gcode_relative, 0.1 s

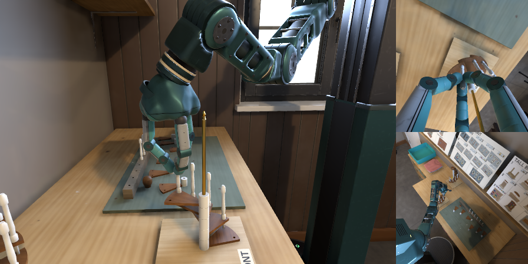R 501 398 163, -5 -3 -100, -100 8 5, 2, tips 0 -8 152, 9 5 152, -8 5 152. Base. Camera 473 779 337, -3 -96 -28, -100 3 -1

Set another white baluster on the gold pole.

G91 G1 X0.0 Y0.0 Z0.0 A0.0 B0.0 C0.0 S3.4
M100 (middle) -0.4 1.2 0.4
